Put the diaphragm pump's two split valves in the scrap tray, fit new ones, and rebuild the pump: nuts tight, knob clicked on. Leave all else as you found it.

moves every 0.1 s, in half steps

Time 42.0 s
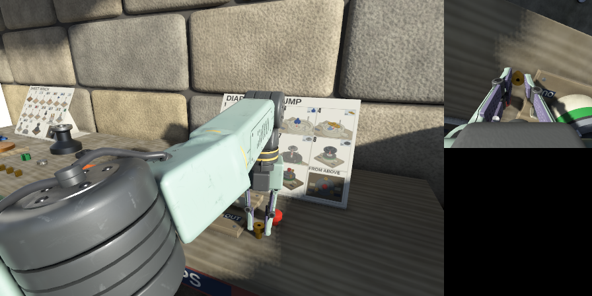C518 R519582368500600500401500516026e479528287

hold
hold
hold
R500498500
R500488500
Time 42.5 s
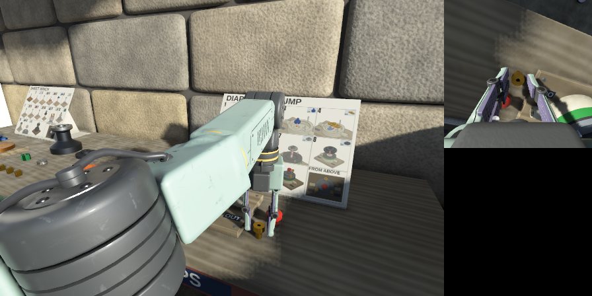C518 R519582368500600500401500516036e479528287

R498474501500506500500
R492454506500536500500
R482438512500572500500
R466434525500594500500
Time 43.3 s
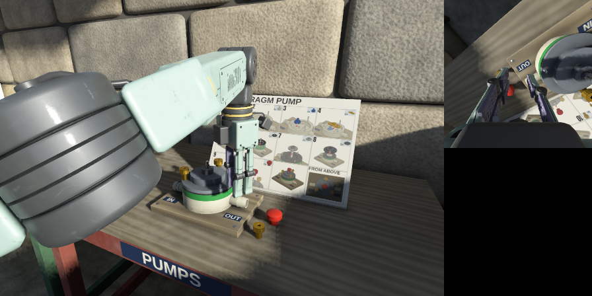C518 R505562378500600500460500591036e474515294

R430454550498606501500e487488541
R427456553498608501500e479478545
R426462551500608500500e484486544
R424474553500606500500e484490541
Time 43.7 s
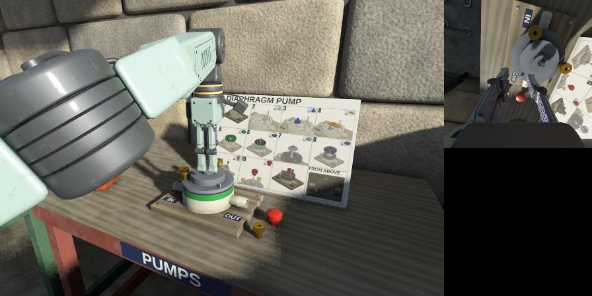C518 R491553389500600500534500594036e471511303

R424488553501604502500e489504544
R433504548500592500500e490506539
R449518538500578500500
R467532523500570500500
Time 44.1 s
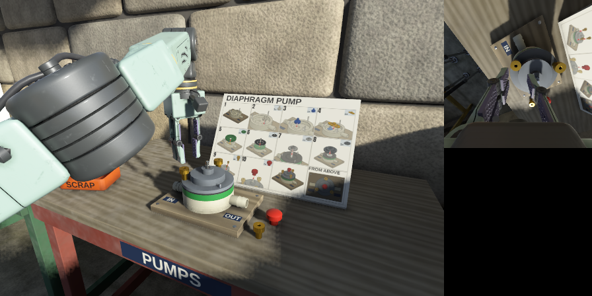C518 R477553399500600500584500554036e468511311

R485540510501558502500
R494536505501536502500
R498526501
R500518500
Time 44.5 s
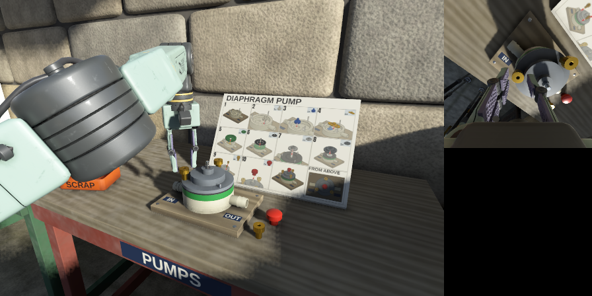C518 R475560400500600500596500528036e469512311

R502516499
hold
hold
hold
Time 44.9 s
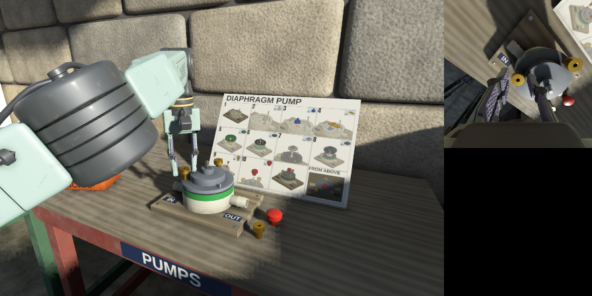C518 R475562400500600500596500529036e469513311

R500500500500496500476
R500500500500492500500
R500500500500490500500
R500500500500490500500
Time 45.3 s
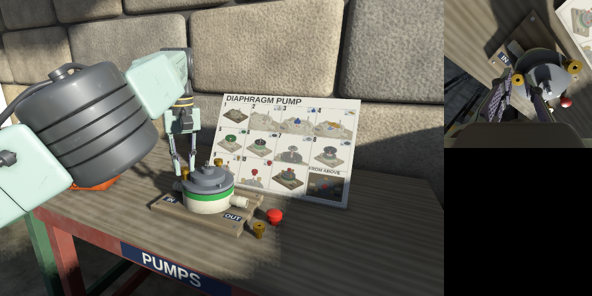C518 R475562400500600500594500534023e469513311

R500500500500490500500
R500500500500484500500
R500500500500446500500
R500500500500404500500
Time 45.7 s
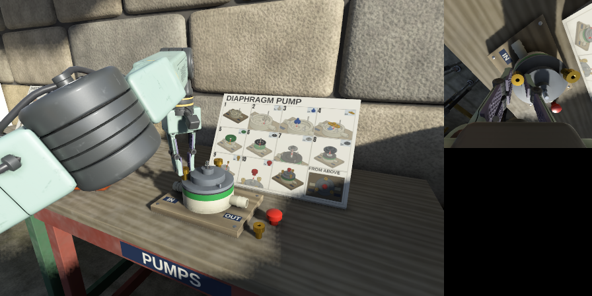C518 R475562400500600500582500558023e470514311

R500500500500380500500
R500500500500376500500
R500500500500376500500
R500500500500374500500
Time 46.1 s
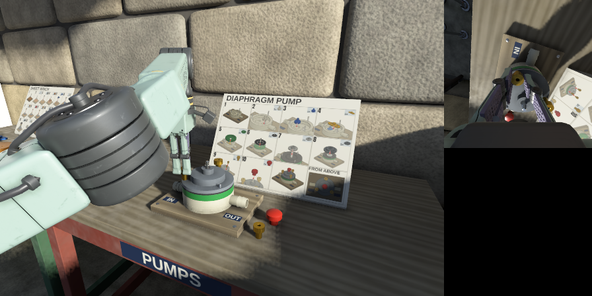C518 R475562400500600500506500600022e472519312

R500500500500376500500
R502500499500378500500
R502500499500376500500
R502500499500376500500
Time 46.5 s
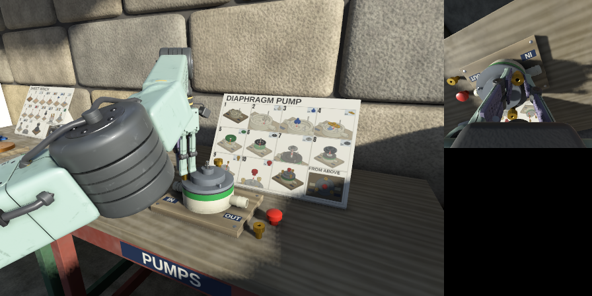C518 R475562400500600500427500568022e473523312

R502500499500376500500
R502500499500378500500
R503500500500374500500e500502500
R503500500500372500500
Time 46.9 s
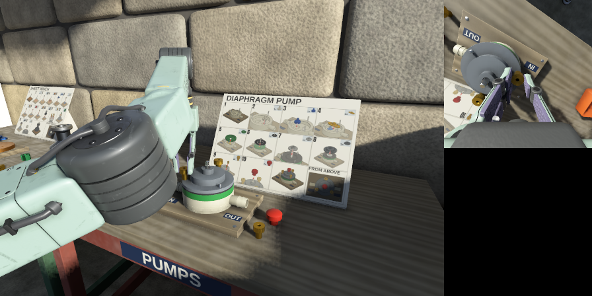C518 R475562400500600500401500486022e474525313

R503500500500374500500
R503500500500378500500e501502502
R501500502500376500500e498488497
R501500502500376500500
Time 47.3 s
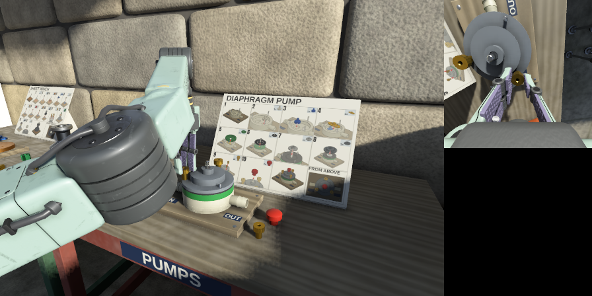C518 R475562400500600500447500415022e474525313

R501500502500374500500
R501498502500374500500e500504503
R501498502500376500500e496490498
R501498502500376500500
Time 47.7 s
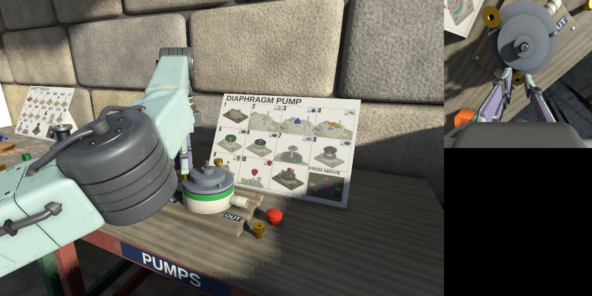C518 R475561400500600500532500405022e474525313

R501498502500376500500
R500498503500374500500
R500498503500376500500
R498498501500384500500
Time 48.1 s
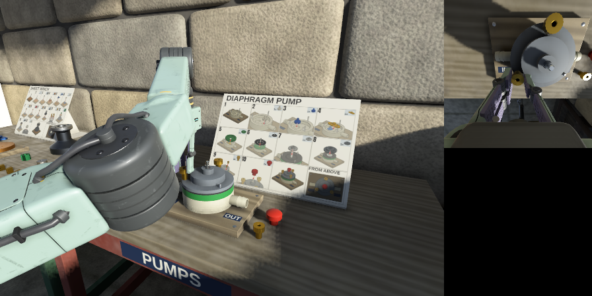C518 R475561400500600500593500464022e474528314

R498498501500422500500
R500498500500468500500
hold
hold
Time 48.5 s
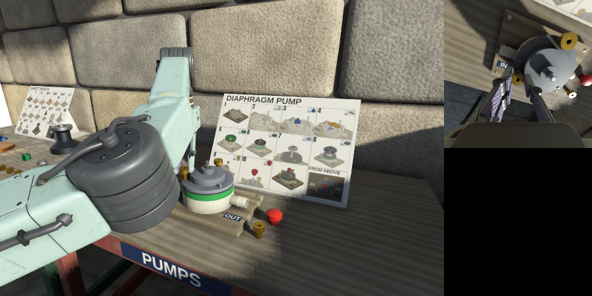C518 R475561400500600500599500488022e474529314

R498498501500504500510
R498498501500516500500
R500500500500556500500
R502502499500598500500
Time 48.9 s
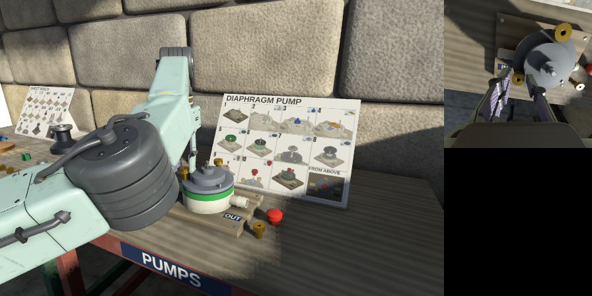C518 R475561400500600500592500462033e474528314

R502502499500620500500
R500500500500624500500
R500500500500626500500
R500500500500626500500
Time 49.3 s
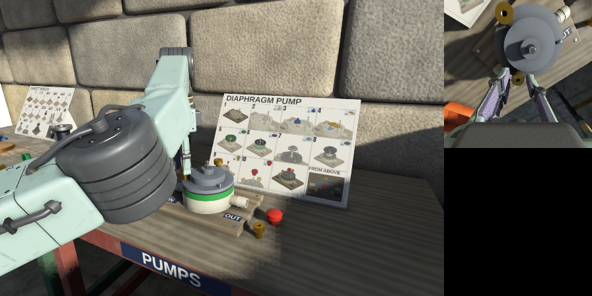C518 R475561400500600500529500404033e473525313

R500500500500624500500
R500498500500628500500
R500500500500624500500
R500500500500626500500
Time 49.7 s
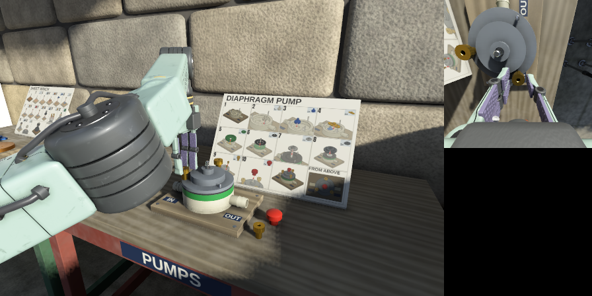C518 R475561400500600500443500418033e472521312

R500500500500628500500e491472492
R500498500502626499500
R500498500500626500500
R500500500501624502500
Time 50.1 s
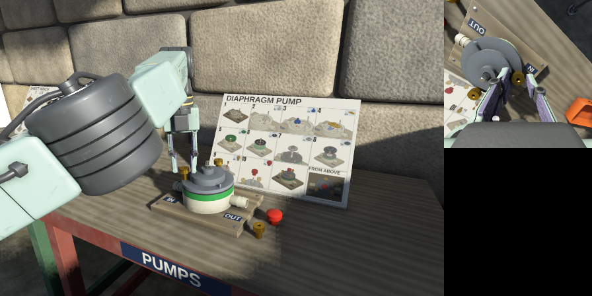C518 R475561400500600500400500494033e470516311

R500502500500628500500e500498497
R499500498500624500500
R500500500500626500500e503506500
R500498500500626500500
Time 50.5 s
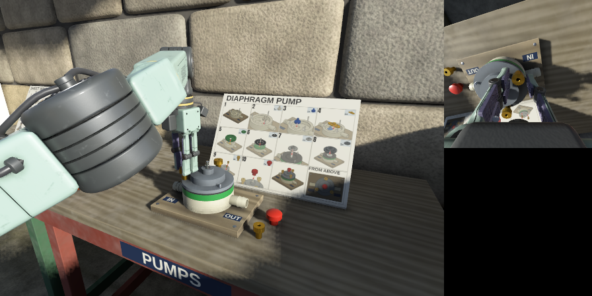C518 R475561400500600500433500574033e470515311

R500500500500628500500e498498501
R500500500500626500500e501504502
R500502500500628500500
R500500500500626500500e503506500
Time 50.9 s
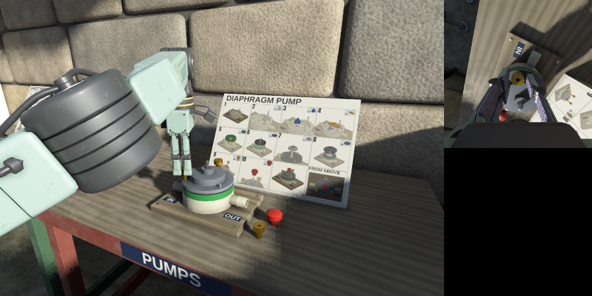C518 R475561400500600500516500599033e470515311

R500498500500626500500
R500502500500626500500e497494500
R500500500500624500500
R500500500500618500500
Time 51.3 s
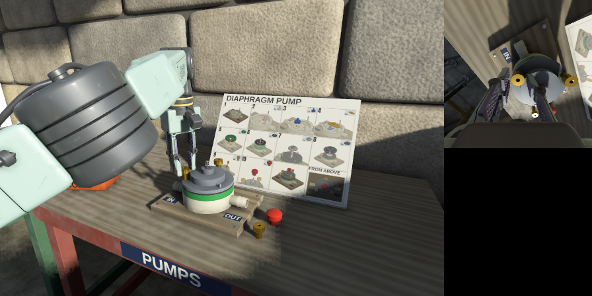C518 R475561400500600500587500549033e469513311

R500498500500576500500
R500500500
hold
R500500500500500500500
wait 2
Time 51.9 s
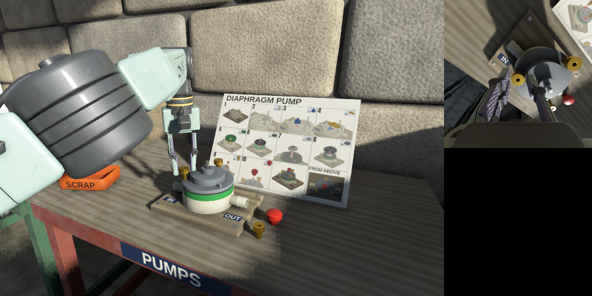C518 R475561400500600500596500528033e468511310

R500500500500496500484
R500500500500492500500
R500500500500490500500
R500500500500482500500
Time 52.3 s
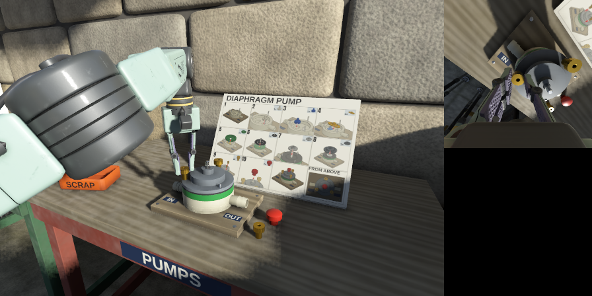C518 R475561400500600500595500532023e468511310

R500500500500444500500
R500500500500402500500
R500500500500382500500
R500500500500376500500
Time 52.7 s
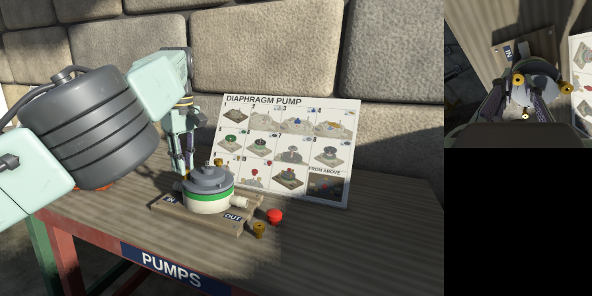C518 R475561400500600500561500579023e470514311

R500500500500376500500
R500500500500376500500
R500500500500376500500
R500500500500376500500
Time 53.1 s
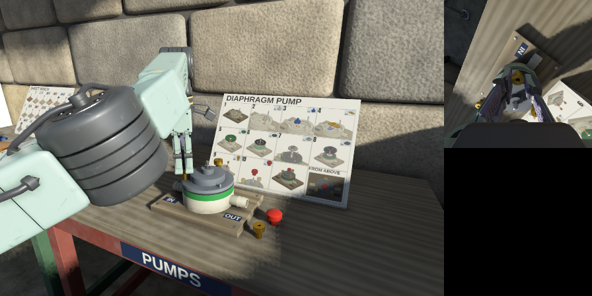C518 R475561400500600500477500597023e472519312

R500500500500376500500
R500500500500374500500
R500500500500374500500
R500500500500374500500
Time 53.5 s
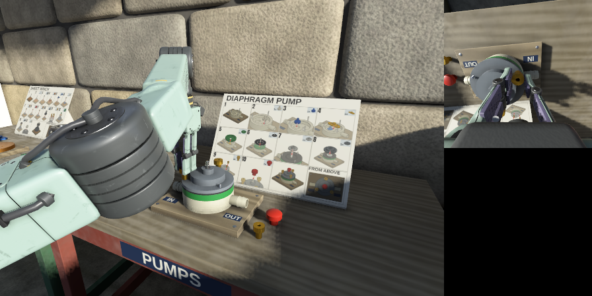C518 R475561400500600500410500543023e473523313

R500500500500376500500
R500500500500376500500e501506502
R502502499500374500500e500498497
R503502500500374500500
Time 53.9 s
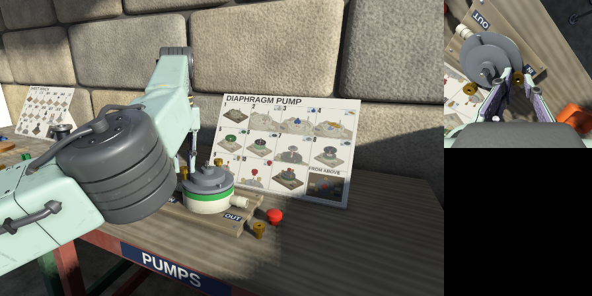C518 R475561400500600500409500458023e473525313

R501502502500374500500
R501502502500376500500e499496498
R501502502500374500500
R501502502500374500500
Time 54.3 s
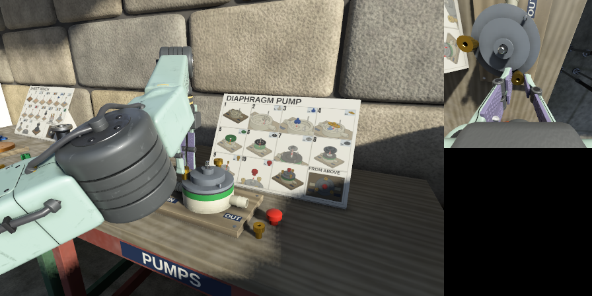C518 R475561400500600500477500403023e474525313

R501502502500376500500
R501502502500374500500e498492497
R501502502500374500500
R501502502500376500500
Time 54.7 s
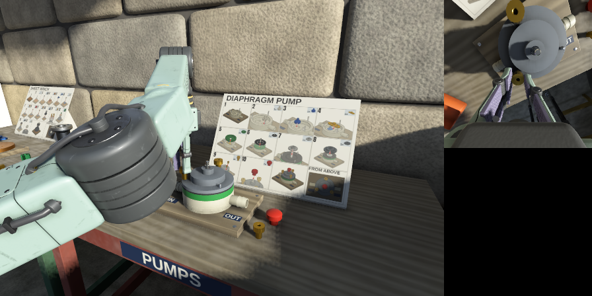C518 R475561400500600500561500421023e474525313

R501502502500374500500
R501502502500382500500
R501502502500424500500
hold
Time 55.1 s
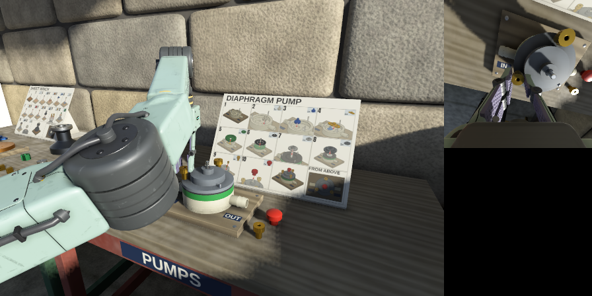C518 R475561400500600500599500485023e474528314

hold
hold
R500502500500504500510
R500502500500516500500
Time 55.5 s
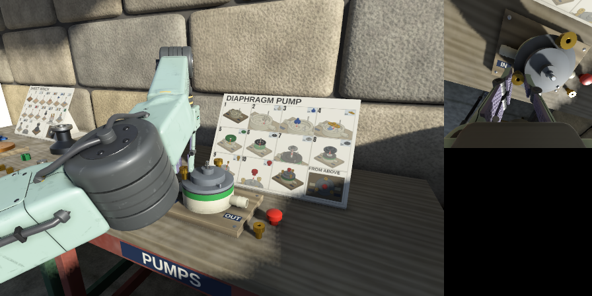C518 R475561400500600500599500486024e474528314

R500502500500556500500
R500500500500598500500e497482492
R500500500500620500500
R500498500500626500500
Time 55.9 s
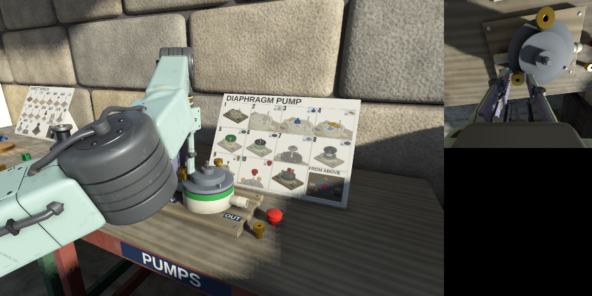C518 R475561400500600500575500434033e474525313

R500500500500626500500
R500498500500628500500
R500500500500628500500
R498500501502624499500
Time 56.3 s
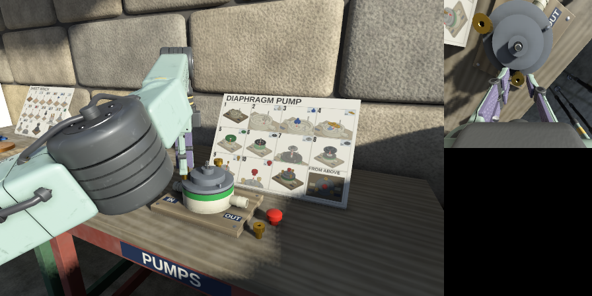C518 R475561400500600500495500400033e472521312

R500500500502626499500
R500500500500628500500
R500500500500626500500
R498500501501628502500
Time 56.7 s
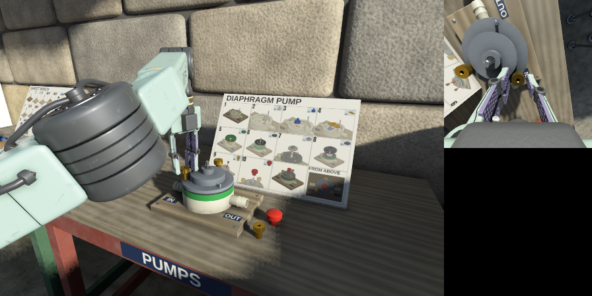C518 R475561400500600500418500442033e471517312

R500500500500624500500e495488497
R502500499500626500500e498494497
R500500500500624500500
R500498500500626500500e502502499
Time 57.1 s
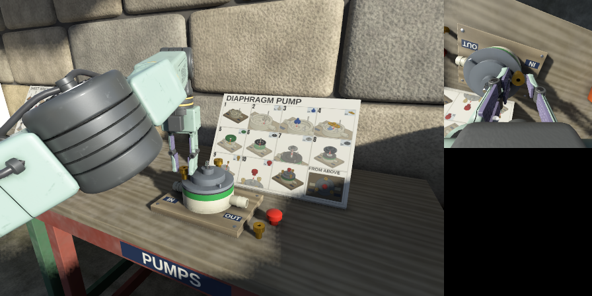C518 R475561400500600500404500528033e470514311

R500498500500624500500
R500502500500624500500e502504499
R500500500500624500500e502504499
R500500500500626500500
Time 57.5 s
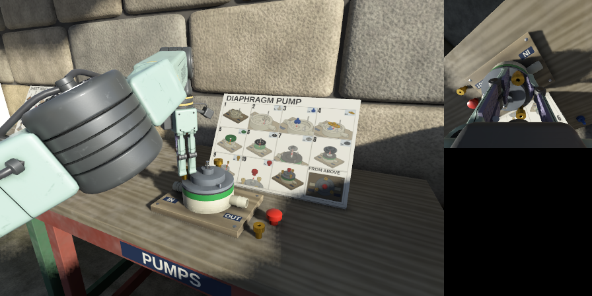C518 R475561400500600500462500593033e470515311

R500500500500624500500e501502502
R500500500500626500500
R500502500500626500500e503508500
R500498500500628500500e501502502
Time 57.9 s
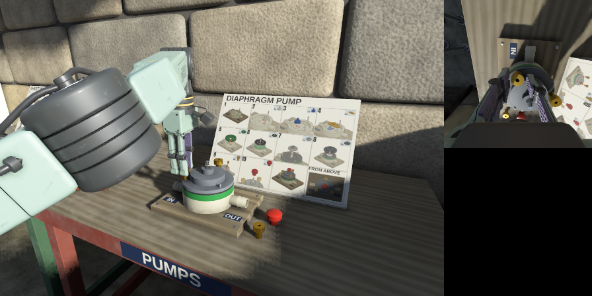C518 R475561400500600500549500587033e470515311

R500500500500624500500
R500500500500618500500
R500500500500578500500
R500500500
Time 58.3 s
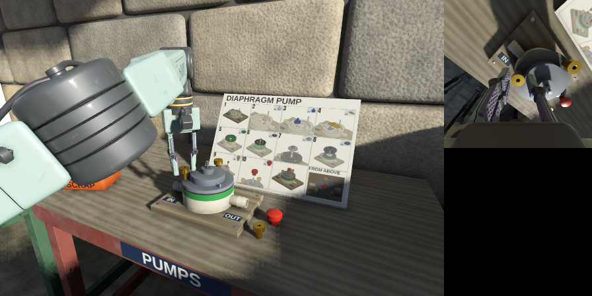C518 R475561400500600500596500530033e469512310

R500500500500506500500
hold
hold
R502500499500496500484
